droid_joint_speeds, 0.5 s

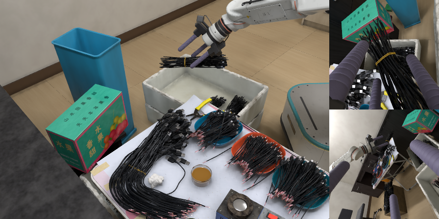R joints 117 113 47 124 -3 -42 108, 498 -323 750, 61 79 -7, 75 -60 -28, 116. L joints 111 32 53 98 38 54 39, 781 132 684, 72 -3 -70, -41 -83 -39, 75. Torso joints 459. Camera 796 1113 1284, 7 -74 -66, -100 -4 -6

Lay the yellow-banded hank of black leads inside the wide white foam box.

[0.00, 0.00, 0.00, 0.00, 0.00, 0.00, 0.00, 0.00, -0.24, -0.39, 0.13, -0.31, 0.01, -0.26, -0.04, 0.43, 0.000]
